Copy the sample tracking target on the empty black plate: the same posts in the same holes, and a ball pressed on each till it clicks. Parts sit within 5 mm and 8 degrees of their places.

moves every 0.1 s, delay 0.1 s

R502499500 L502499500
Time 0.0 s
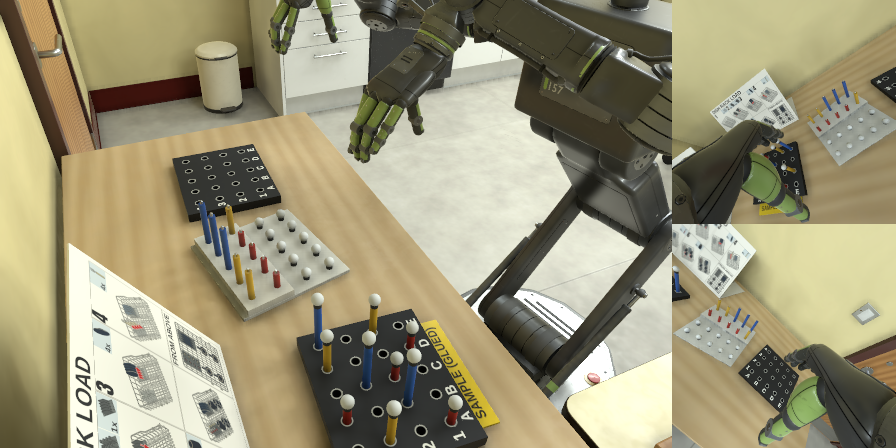C537 R485588519500600500415500447096t515488623i521606624m504606625r487607622l472604602e527590584 L518595433500600499585500553096t515512623i521394624m504394625r487393622l472396602e599569403

L505498496
L511496490
L520494480
R502498499 L529492471
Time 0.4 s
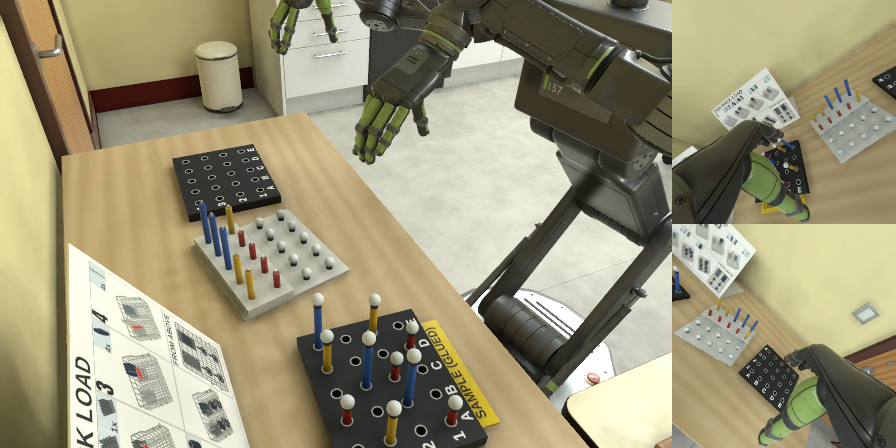C537 R485588519500600500415500447096t515488623i521606624m504606625r487607622l472604602e527590585 L521594431500600499585500553096t515512623i521394624m504394625r487393622l472396602e601569401

L534490465
L536490463
L536490463
L536490464
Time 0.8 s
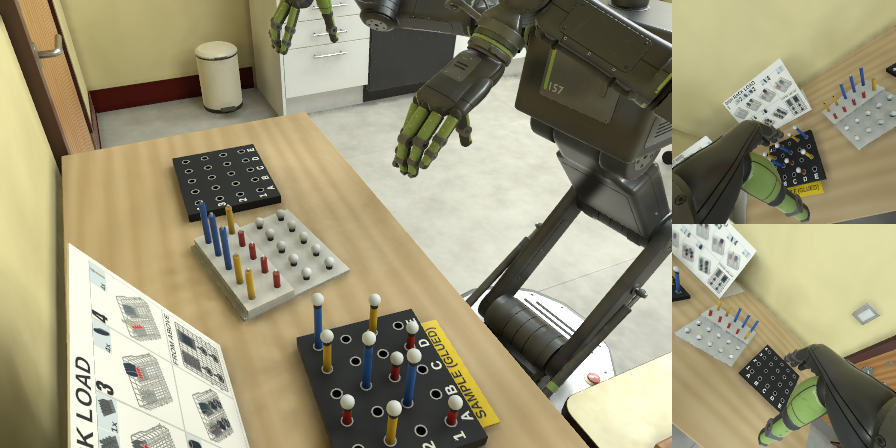C537 R485588519500600500415500447096t515488623i521606624m504606625r487607622l472604602e527590584 L537590414500600499585501553096t515512623i521394624m504394625r487393622l472396602e618570387

L537490463
L537490463
L537491463
L536490463
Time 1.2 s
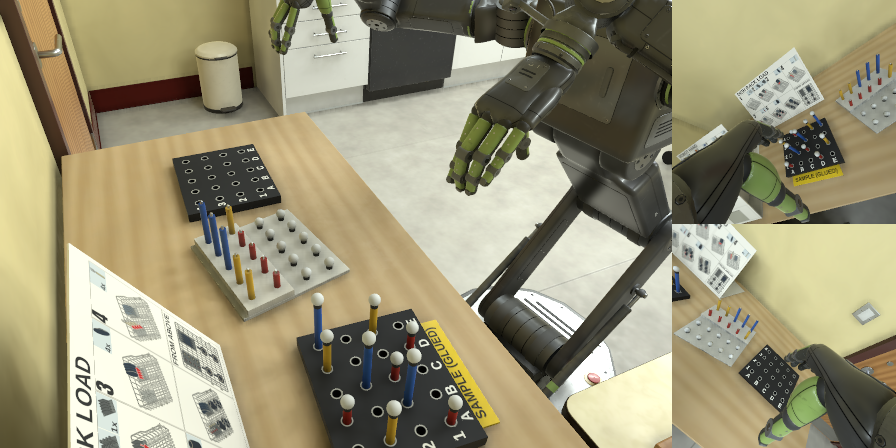C537 R485588519500600500415500447096t515488623i521606624m504606625r487607622l472604602e527590585 L552586398500600499585501553096t515512623i521394624m504394625r487393622l472396602e636571380

L536490462
L536490463
L536491463
L536490463
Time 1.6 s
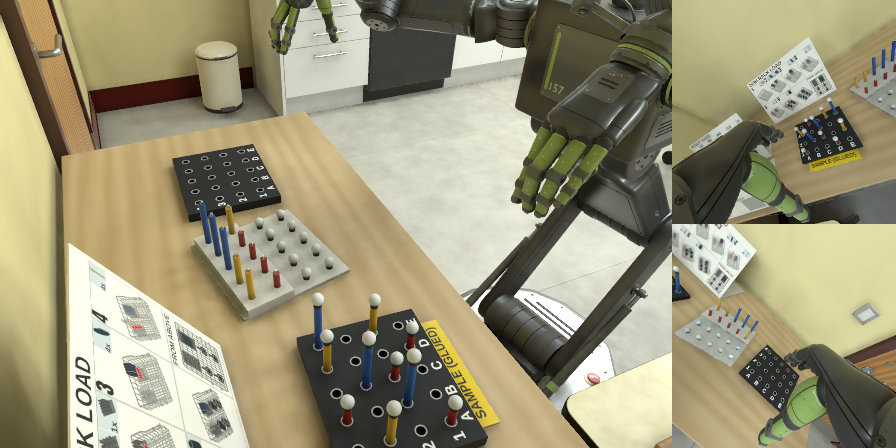C537 R485588519500600500415500447096t515488623i521606624m504606625r487607622l472604602e527590585 L567583382500600500585500553096t515512623i521394624m504394625r487393622l472396602e652574377

L535490465
L533491467
L526493473
L518495482
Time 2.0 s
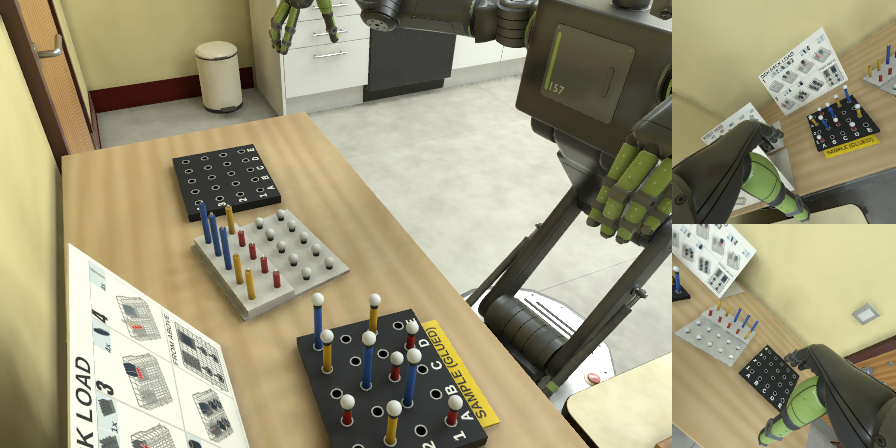C537 R485588518500600500415500447096t515488623i521606624m504606625r487607622l472604602e527590584 L581579368500600500585500553096t515512623i521394624m504394625r487393622l472396602e663575377

L510496491
L505497497
hold
hold
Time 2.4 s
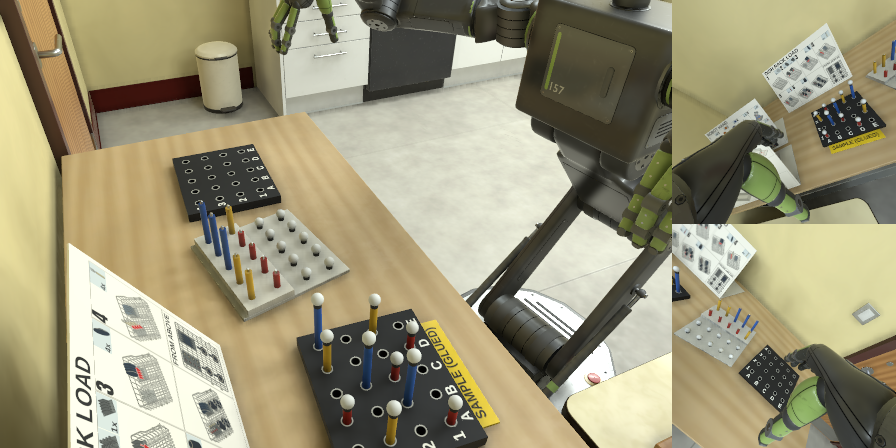C537 R485588518500600500415500447096t515488623i521606624m504606625r487607622l472604602e527590584 L583578365500600500585500553096t515512623i521394624m504394625r487393622l472396602e665576377

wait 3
L501498501
hold
hold
L501499501
B504500497
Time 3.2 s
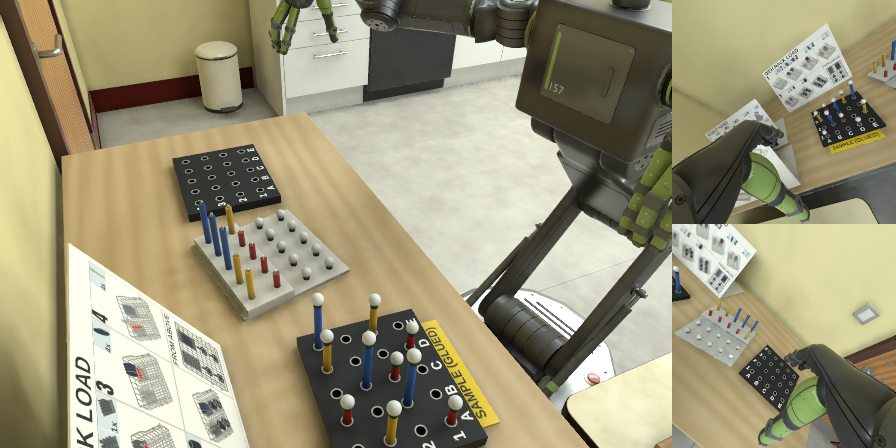C537 R485588518500600500415500447096t515488623i521606624m504606625r487607622l472604602e527590584 L583578366500600500585500553096t515512623i521394624m504394625r487393622l472396602e665576377

B514499490
B527498481
B538498474
B546497468
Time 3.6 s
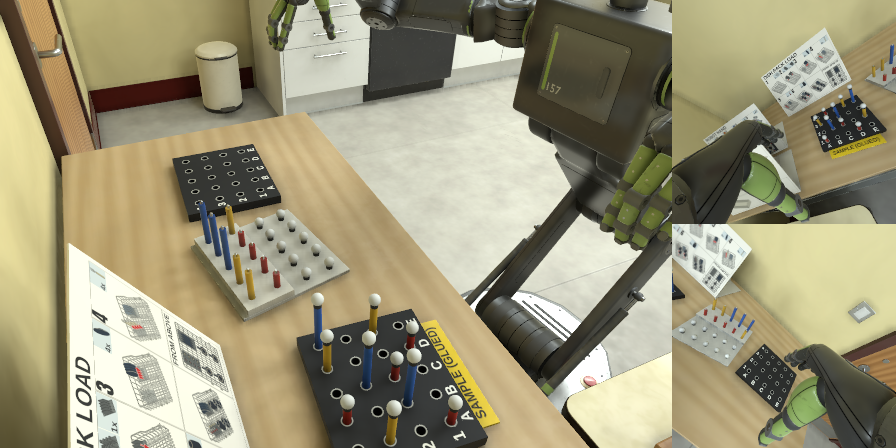C537 R481587521499600499413499451096t515488623i521606624m504606625r487607622l472604602e522590585 L573577365499600499587501550096t515512623i521394624m504394625r487393622l472396602e650576371

B550497465
B549497466
B544497470
B535497476
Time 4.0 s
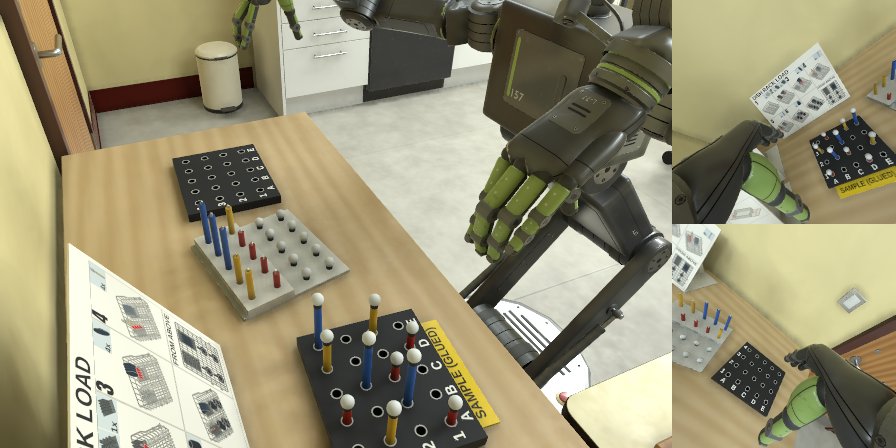C537 R464588525500600500409500459096t515488623i521606624m504606625r487607622l472604602e514590586 L542579361500600500591500542096t515512623i521394624m504394625r487393622l472396602e625576363

B523498484
B510499493
hold
hold
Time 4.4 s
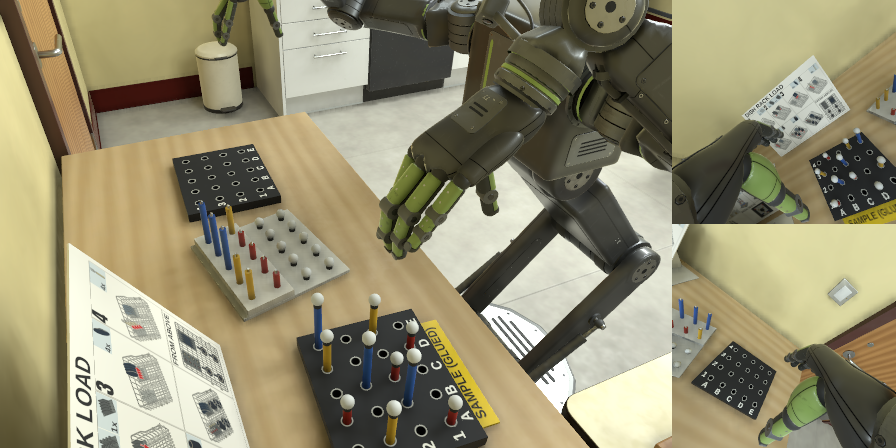C537 R456588530500600500407500463096t515488623i521606624m504606625r487607622l472604602e509590588 L525578362500600500593500537096t515512623i521394624m504394625r487393622l472396602e609576359

hold
hold
hold
hold
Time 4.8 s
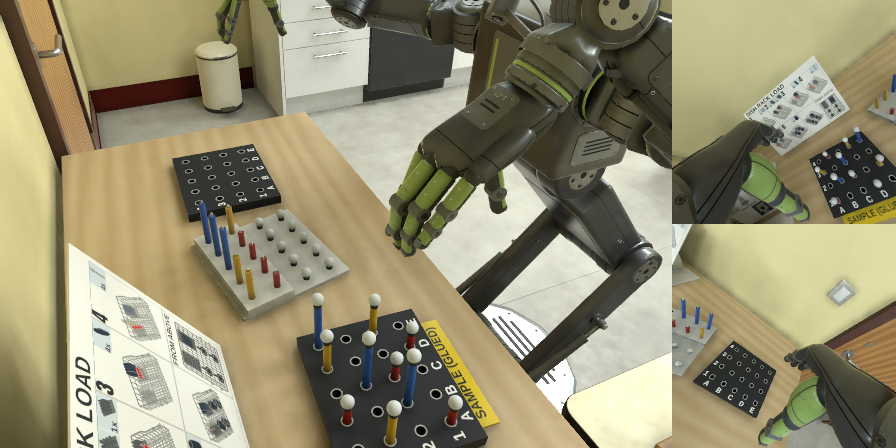C537 R456588529500600500407500463096t515488623i521606624m504606625r487607622l472604602e509590587 L526578362500600500593500537096t515512623i521394624m504394625r487393622l472396602e608576359

hold
hold
hold
hold
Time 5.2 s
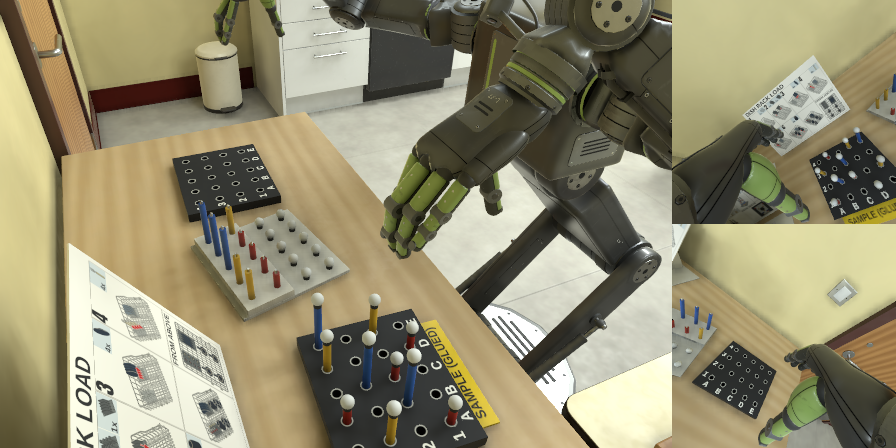C537 R456588529500600500407500463096t515488623i521606624m504606625r487607622l472604602e509590587 L526578362500600500593500537096t515512623i521394624m504394625r487393622l472396602e608576359

Rr500499500
Ri501500500m501500500r500480501l501492504
Ri502500500m502500500r501448487l503463506
Rr502437457l507439486
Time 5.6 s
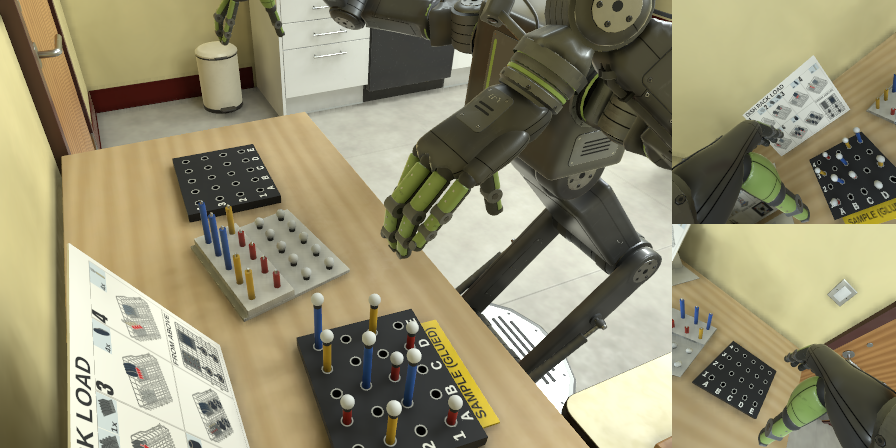C537 R456588529500600500407500463096t515488623i521606624m504606625r487602622l472603603e509590587 L526578362500600500593500537096t515512623i521394624m504394625r487393622l472396602e608576359

Ri502500500r502456447l507445457
Rr502484459l505472452
Rr501498486l501496471
Rr500500498l500501491
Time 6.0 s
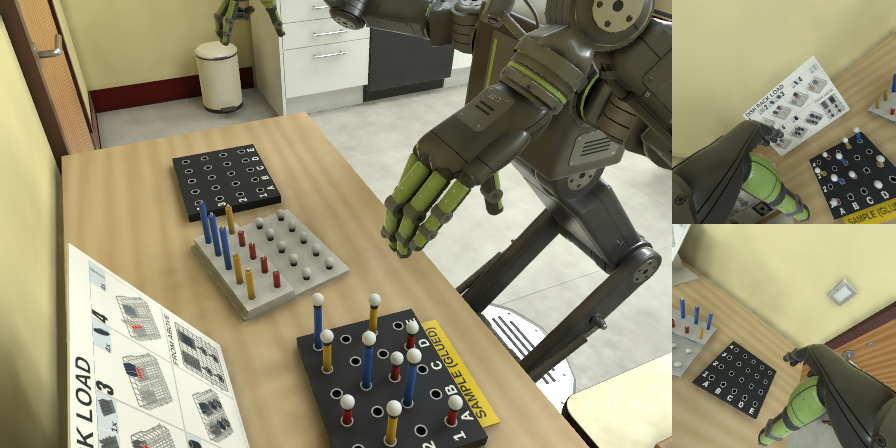C537 R456588529500600500407500463096t515488623i524605624m506606625r490540570l479538565e509590587 L526578362500600500593500537096t515512623i521394624m504394625r487393622l472396602e608576359

R501499499t500505501i500493501m500494500r500500497l500500497
R501501492t500512501i500485501m500488500e499497499
R501504482t500512501i500486501m500488500l500500499e496495495
R500507469t500513500i500489500m500488500
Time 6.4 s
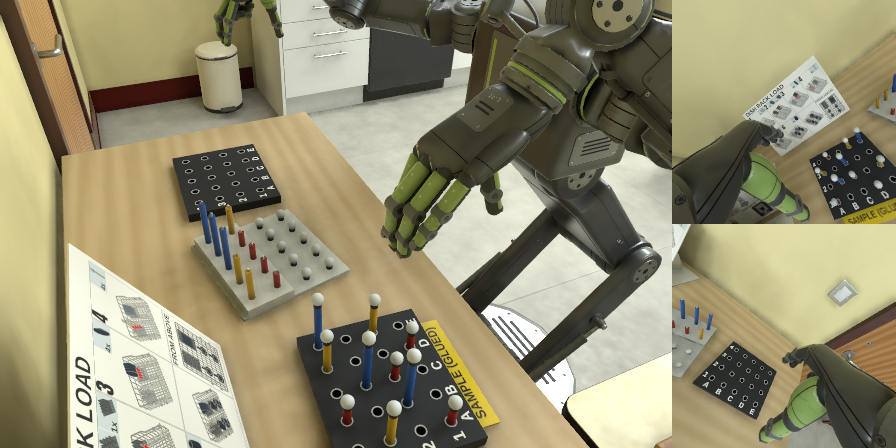C537 R456588527500600500407500463085t515496624i524594626m506598625r490540567l479539559e508589586 L526578362500600500593500537096t515512623i521394624m504394625r487393622l472396602e608575359

R500510458t500512500i500489500m500488500
R500511452t500513500i500489500m501488500
R500511451t500513500i500489500m501488500
R501512451t500512500i500488500m500488500
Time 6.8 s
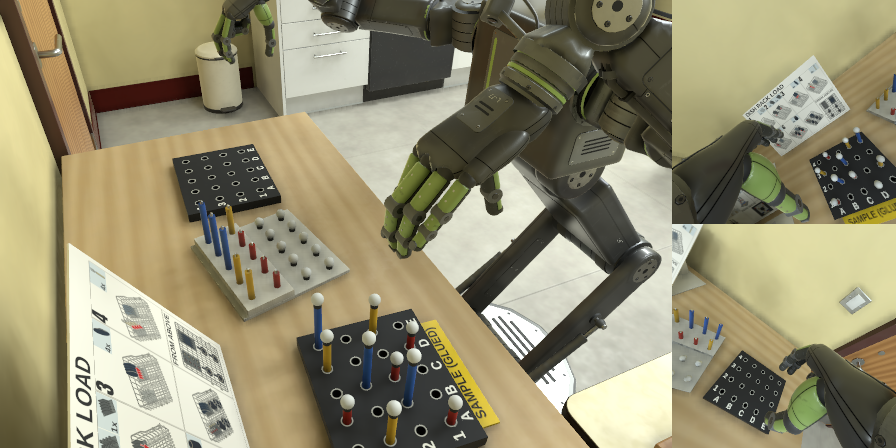C537 R456592512500600500407500463060t515509624i524582626m506585625r490540566l479539560e502590577 L526578362500600500593500537096t515512623i521394624m504394625r487393622l472396602e609575359

R501513451t500510500i500488500m500488500
R500513451t500509500i500492500m500488500
R500513451t500509500i500494500m500495500
R500513452500499500500t500503500m500495500
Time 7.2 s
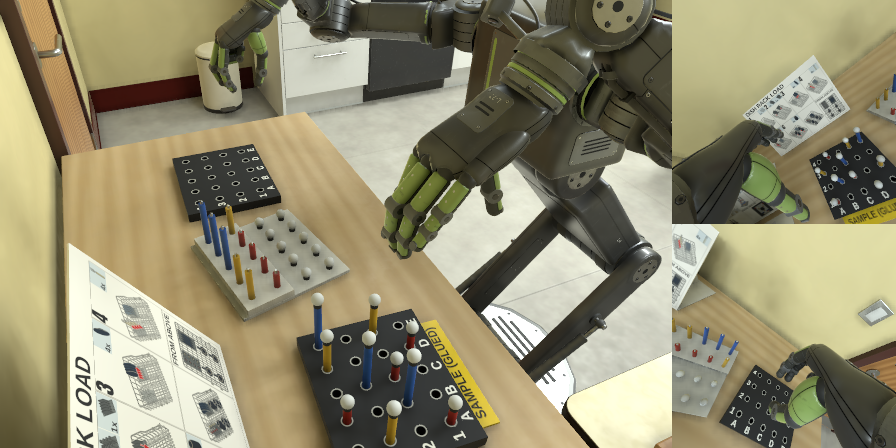C537 R455598490500600500407500463033t515522624i524569626m506571625r490540566l479539560e496591562 L526578362500600500593500537096t515512623i521394624m504394625r487393622l472396602e609575359

R500514452t500503500
R500514452i500497499m500497499
R500515452t500507499i499495499m500496499r500501498l500500498e498507459
R500516453t500502500i500499500m500499500r500501500l500501500
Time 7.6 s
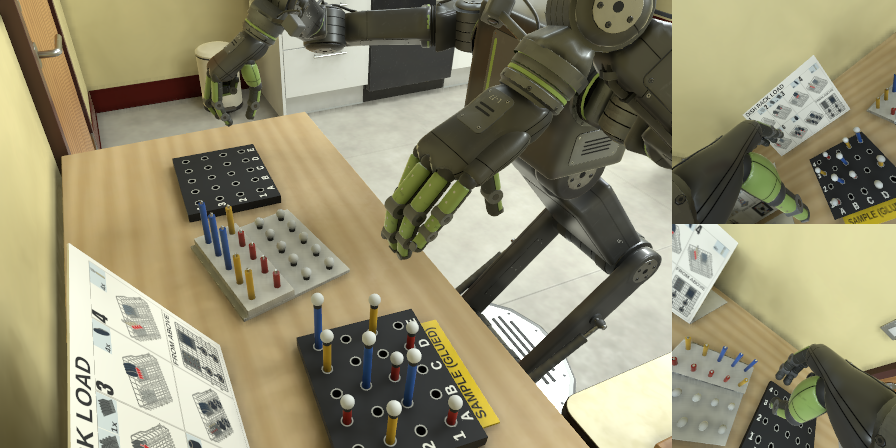C537 R455605466500600501407500462023t515527624i524565625m506565625r490540566l479539560e493592540 L526578361500600500593500537096t515512623i521394624m504394625r487393622l472396602e609575359

R500518454i500502500l500500501
R499518455r500500501l500500501
R500520459m500501500
R500520470
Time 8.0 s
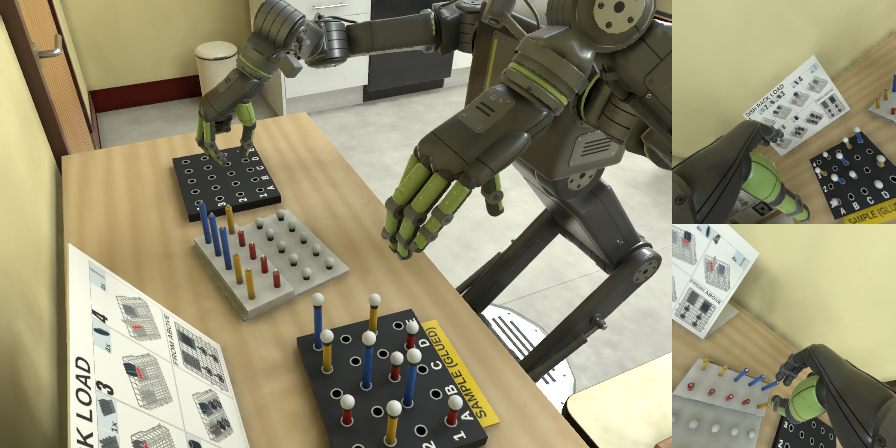C537 R455612448500600501407501462021t515529624i524565625m506565625r490541566l479539560e494593527 L526578361500600500593500537096t515512623i521394624m504394625r487393622l472396602e608575359

R500518482
R500510493
hold
R501499502
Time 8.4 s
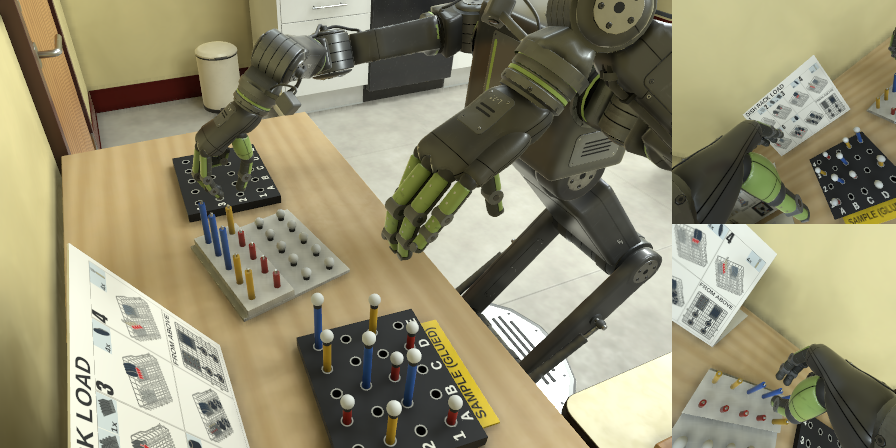C537 R454619438500600501407500463022t515529624i524566625m506565625r490540566l478539560e495595519 L526578361500600500593500537096t515512623i521394624m504394625r487393622l472396602e608575359

hold
R501499501
hold
R501498502
R501497502
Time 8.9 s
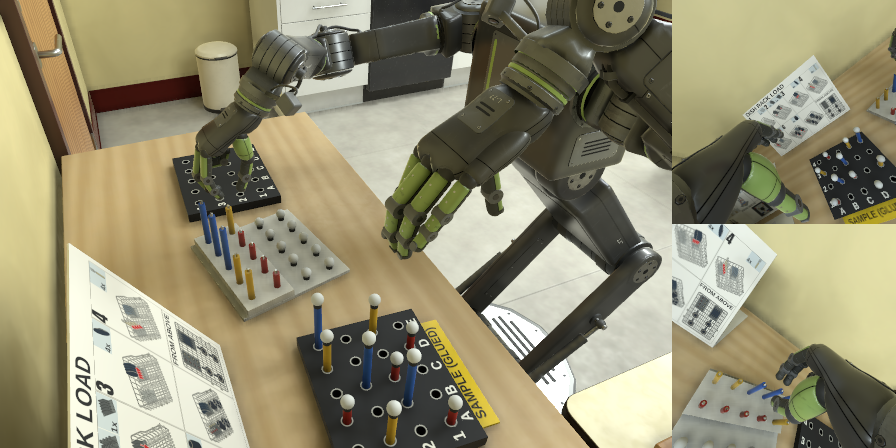C537 R454619438500600500407500463022t515529624i524566625m506565625r490540566l478539560e495595519 L526578361500600500593500537096t515512623i521394624m504394625r487393622l472396602e608575359

R501497502
hold
hold
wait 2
Re498487504
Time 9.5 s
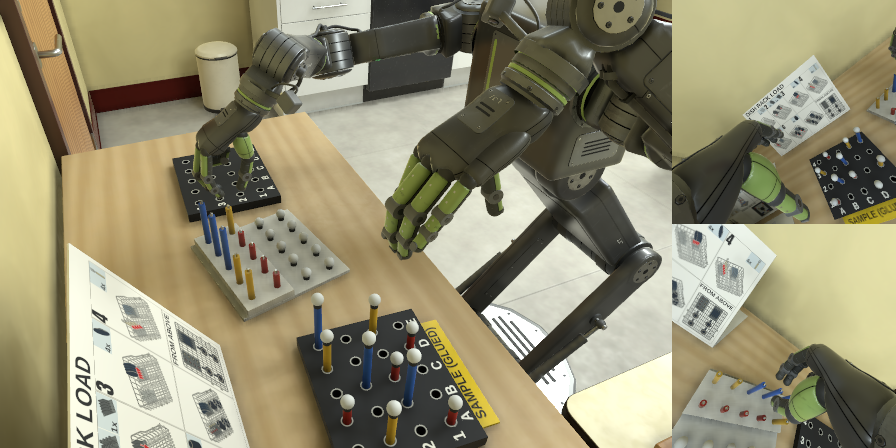C537 R455619438500600500407500463022t515529624i524566625m506565625r490540566l478539560e495595519 L526578361500600500593500537096t515512623i521394624m504394625r487393622l472396602e608575359

Re496474507
Re497472508
R501499502e499474506 Le502498500
Re500473503
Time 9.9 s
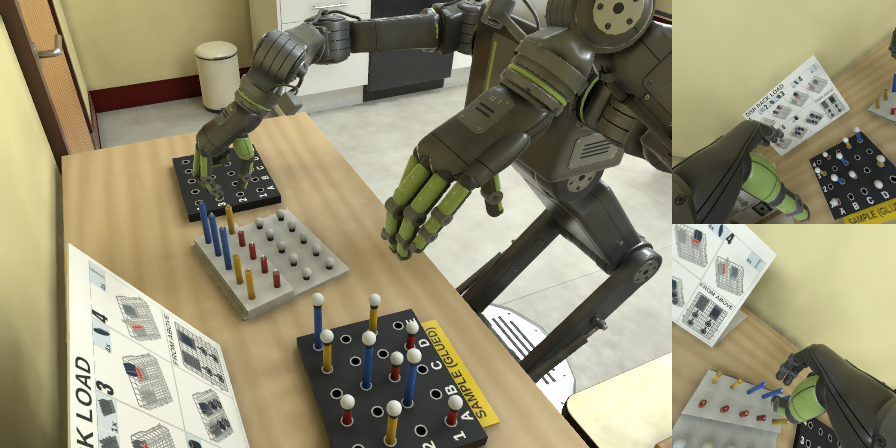C537 R455619438500600500407500463022t515529624i524566625m506565625r490540566l478539560e494584522 L526578361500600500593500537096t515512623i521394624m504394625r487393622l472396602e609575359

Re502474503 Le498503500
Re503472500
Re505472500
Re506472498
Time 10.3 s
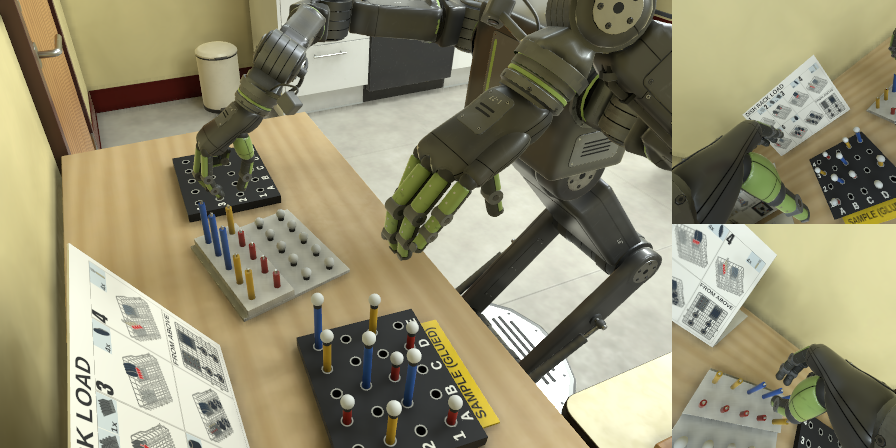C537 R455619438500600501407500463022t515529624i524566625m506565625r490540566l478539560e495575523 L526579361500600500593500537096t515512623i521394624m504394625r487393622l472396602e608576359

Re507474496
Re506481496
hold
hold
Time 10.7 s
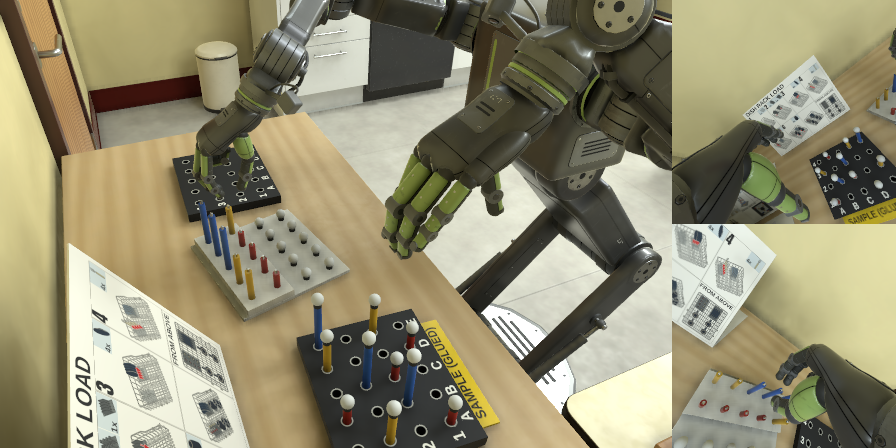C537 R455619438499600500407500463022t515529624i524566625m506565625r490540566l478539560e497564522 L526578361500600500593500537096t515512623i521394624m504394625r487393622l472396602e608576359

hold
R497506498
R493515495
R491523493
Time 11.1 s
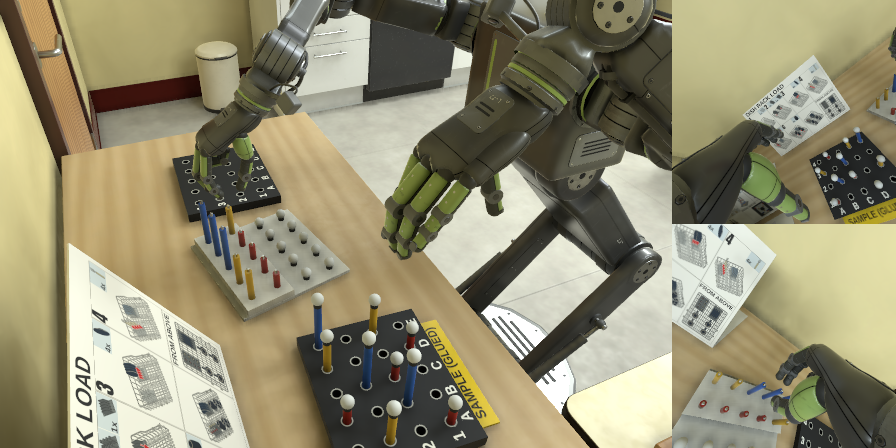C537 R454621437500600500407500463022t515529624i524566625m506565625r490540566l478539560e497566520 L526578361500600500593500537096t515512623i521394624m504394625r487393622l472396602e608576359

R490527493
R493523495
R497515499
R500507501
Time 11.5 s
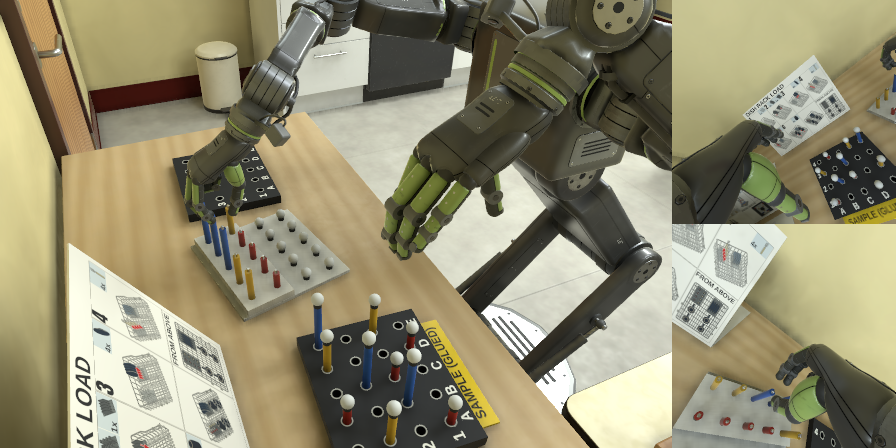C537 R450631434500600501407500463022t515529624i524566625m506565625r490540566l478539560e497572516 L526578361500600500593500537096t515512623i521394624m504394625r487393622l472396602e608576359

R501503501
hold
hold
hold
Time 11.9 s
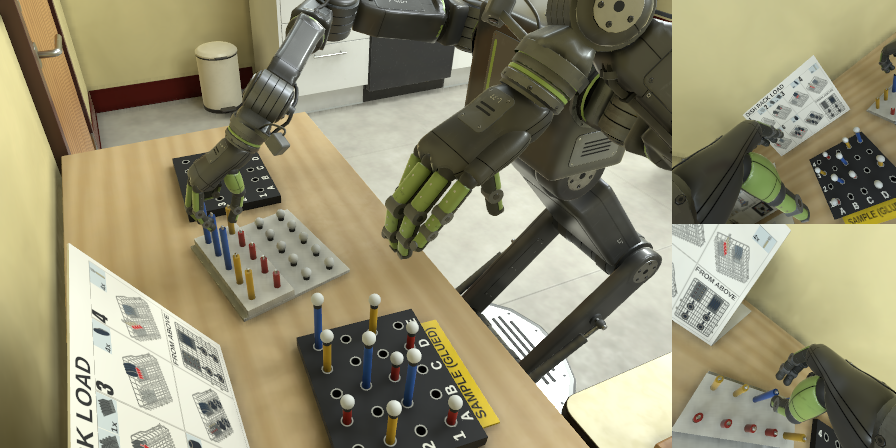C537 R450633434500600500407500463022t515529624i524566625m506565625r490540566l478539560e497573516 L526578361500600500593500537096t515512623i521394624m504394625r487393622l472396602e608575359

R501504503t500505500i500496500m500495500
R502508504
R502511504t500505500i500496500m500495500
R501510502t500505500i500496500m500495500
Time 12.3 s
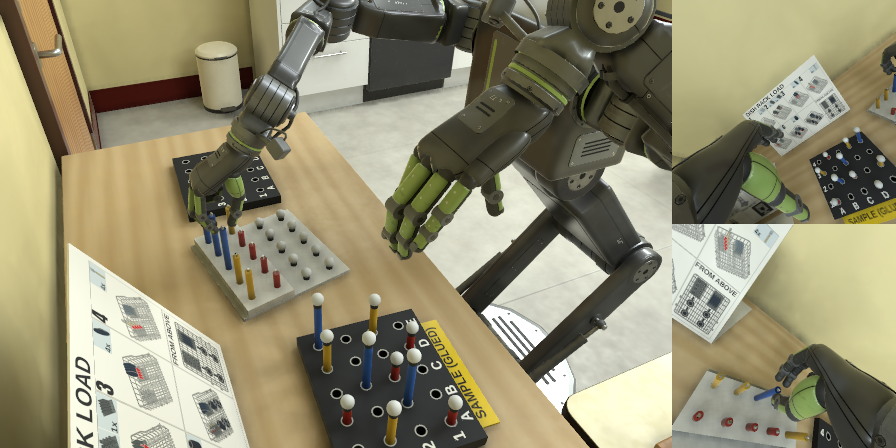C537 R450635435500600500407500463014t515533624i524562625m506561625r490540566l478539560e497574517 L526578361500600500593500537096t515512623i521394624m504394625r487393622l472396602e608576359

R500508502t500504500i500496500m500495500
R501505501t500505500i500496500m500495500
R501503501t500505500i500496500m500495500
Rt500501500i499500500m500499500
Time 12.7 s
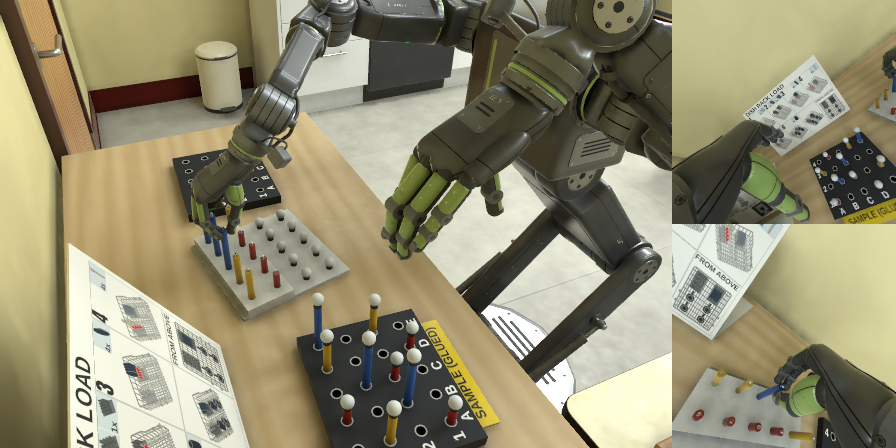C537 R450639435499600500407500463005t515537625i524558625m507555626r490540566l478539560e496576517 L526578361500600500593500537096t515512623i521394624m504394625r487393622l472396602e608575359

Rt500504498i499499499m500499499r500500498l501500499
R501498502t500505498r500500497l501500497
R501491502
R500480502t500504499r500500497
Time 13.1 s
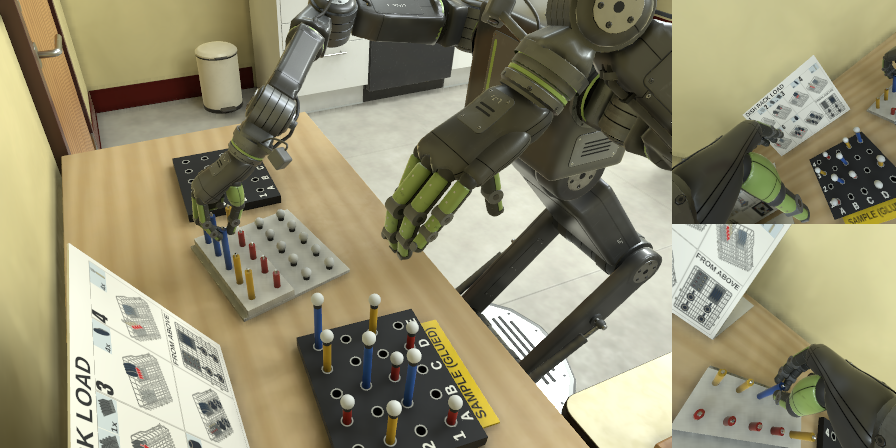C537 R450639435500600500407500463005t515537624i523559625m507556625r490540564l479539558e496576517 L526578361500600500593500537096t515512623i521394624m504394625r487393622l472396602e608576359

R501467505t500503499i500497499l500501498
R503458511r500501498
R507461521
R510471531
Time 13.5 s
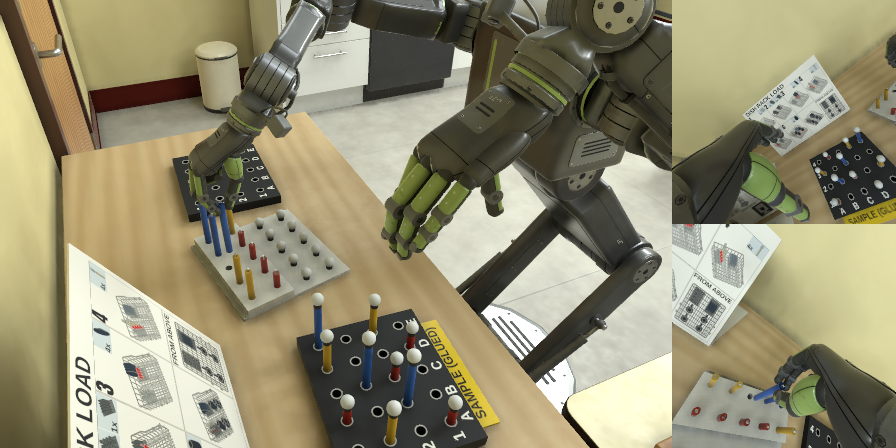C537 R451623439499600500407499463005t515537624i524559625m507556625r490541561l479540555e497567523 L526578361500600500593500537096t515512623i521394624m504394625r487393622l472396602e608575359

R513485541
R515494548
R513501552
R509505553
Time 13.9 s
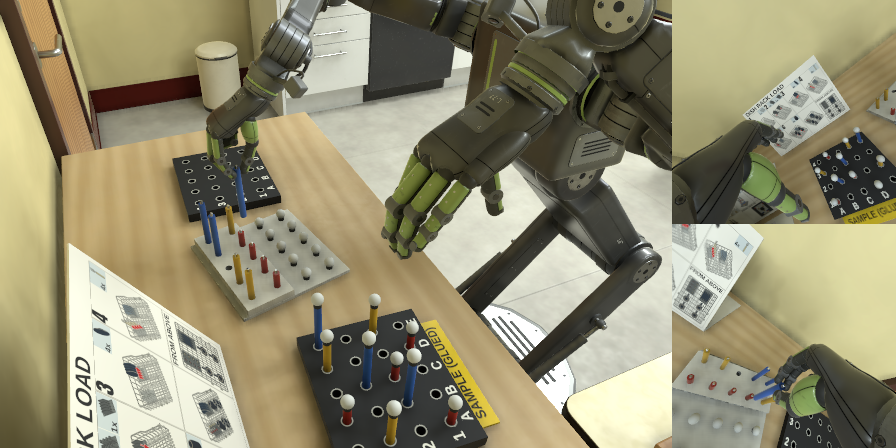C537 R457620458499600500407499463005t515537624i524559625m507556625r490541561l479540555e496562543 L526578362500600500593500537096t515512623i521394624m504394625r487393622l472396602e608576359

R504507553
R497506552e509503546
R490506551
R484507550
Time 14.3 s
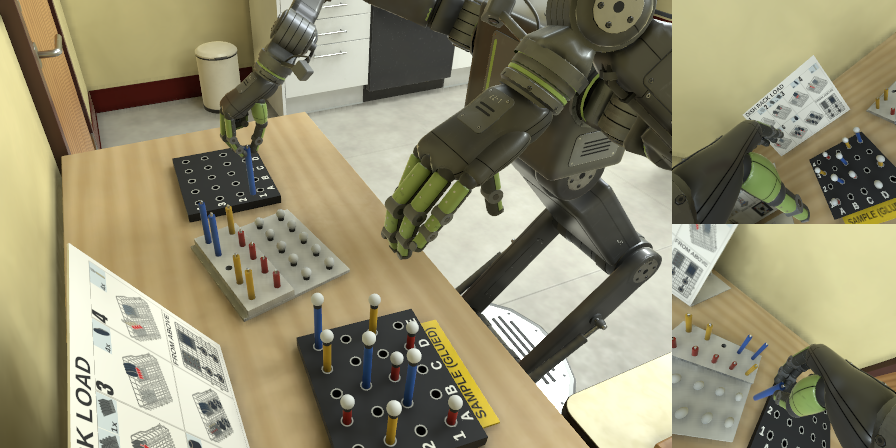C537 R456623478499600500407499463005t515537624i524559625m507556625r490541561l479540555e498564559 L526578361500600500593500537096t515512623i521394624m504394625r487393622l472396602e608576359

R479507548
R477508546
R478509541
R482511534
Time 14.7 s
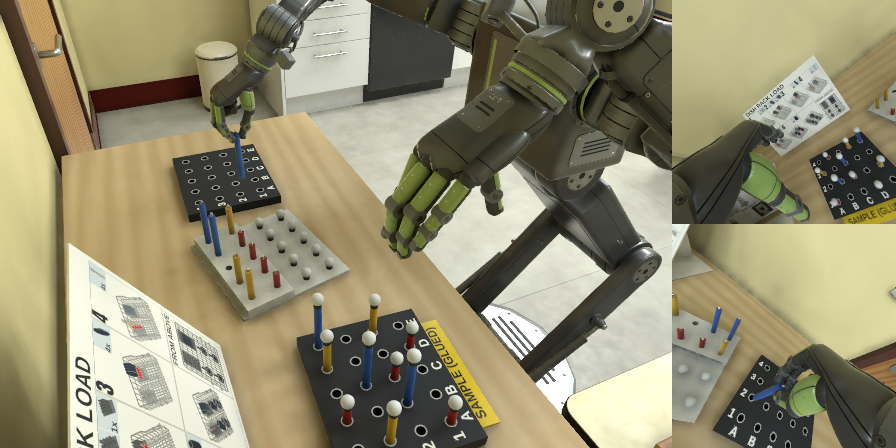C537 R446627499500600500407500462005t515537624i524559625m507556625r490541561l479540555e504570577 L526578362500600500593500537096t515512623i521394624m504394625r487393622l472396602e608576359

R489511522
R496510510
R499507503
R500504501
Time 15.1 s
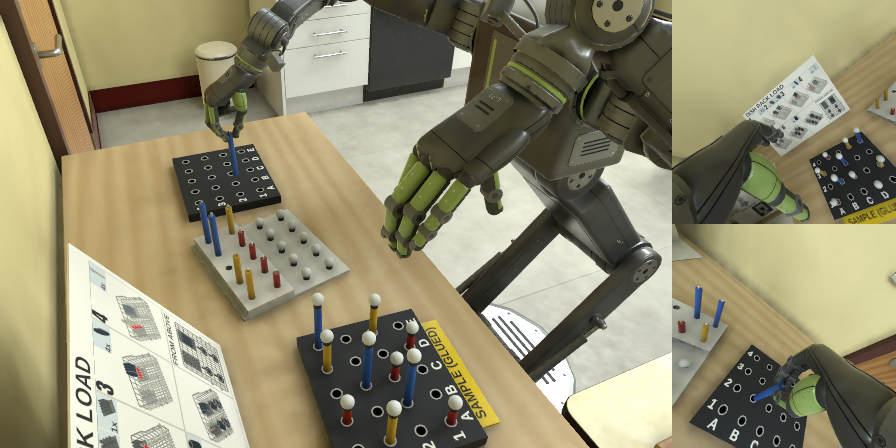C537 R443631505500600500407500462005t515537624i524559625m507556625r490541561l479540555e505572580 L526578362500600500593500537096t515512623i521394624m504394625r487393622l472396602e608576359

hold
hold
hold
R501500500
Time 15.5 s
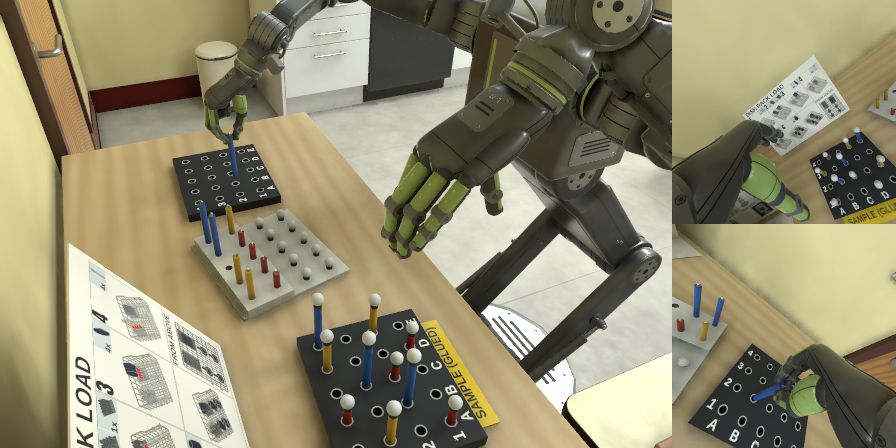C537 R443632505500600500407500463005t515537624i524559625m507556625r490541561l479540555e505573580 L526578362500600500593500537096t515512623i521394624m504394625r487393622l472396602e608576359

R501502500
R501504501t501504499i499498500
R500505501
R500505501e499499498
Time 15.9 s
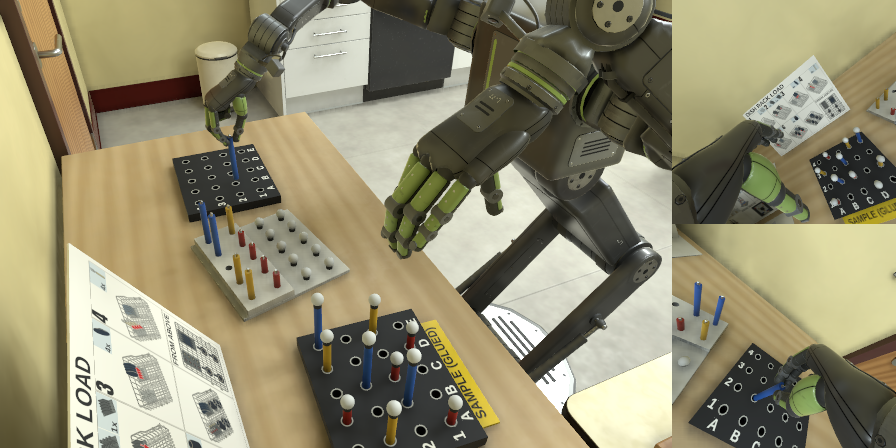C537 R443634505500600500407500463005t515537624i524559625m507556625r490541561l479540555e505573580 L526578362500600500593500537096t515512623i521394624m504394625r487393622l472396602e608576359

R500505501
R500503501
R500503501
R500502501
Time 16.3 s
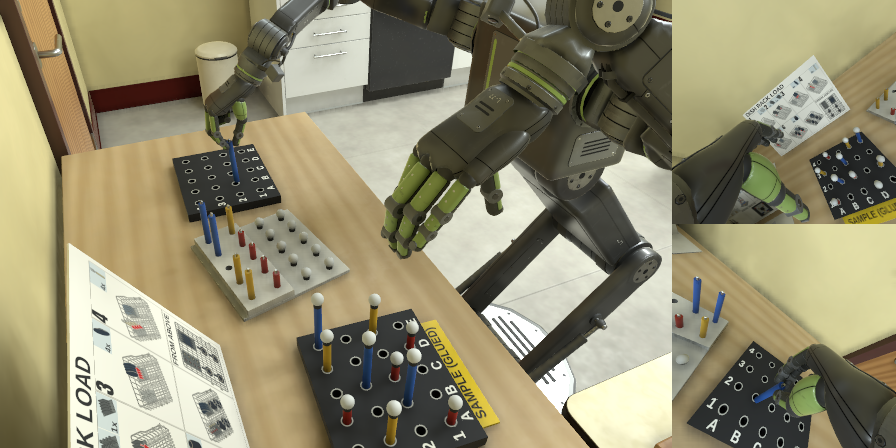C537 R442636506500600500407500463005t515537624i523559626m507556625r490541561l479540555e505573579 L526578362500600500593500537096t515512623i521394624m504394625r487393622l472396602e608576359

R500502501
R500502501
R501499501
hold
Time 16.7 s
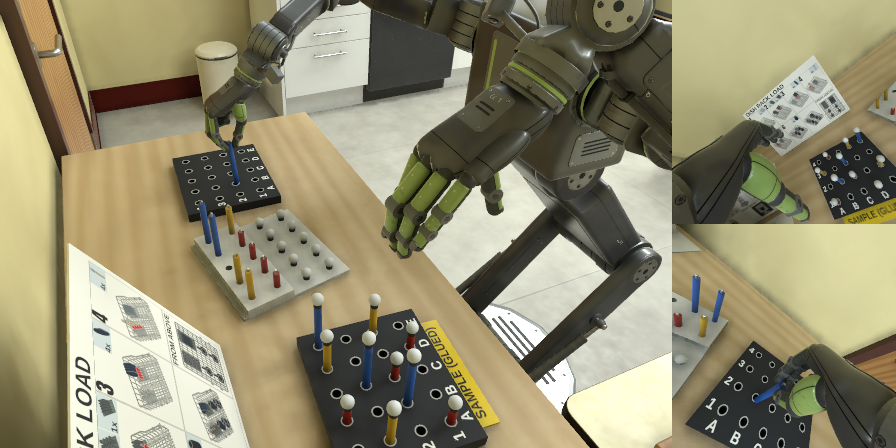C537 R442637506500600500407500463005t515538624i523559626m507555625r490541561l479540555e504574579 L526578362500600500593500537096t515512623i521394624m504394625r487393622l472396602e608576359

hold
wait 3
R500497500
R501495500
R501494500
